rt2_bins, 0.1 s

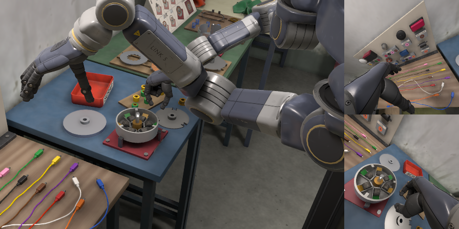R 416 -304 90, 0 0 -100, 95 -31 0, 12, tips 15 27 124, 16 65 125, 6 43 74, -10 40 66, -22 39 59. L 590 66 337, 0 0 -100, -100 0 0, 96, tips 15 12 123, 21 -106 124, 4 -106 125, -13 -107 122, -28 -104 102. Base. Camera 351 742 803, 1 -81 -58, -99 -8 9

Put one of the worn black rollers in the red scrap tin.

0 132 132 130 128 128 128 224 128 125 129 128 132 129 128 128 129 128 128 129 128 128 128 128 128 128 128 128 128 0 128 128 128 128 128 128 128 128 128 128 128 128 128 128 128 128 128 128
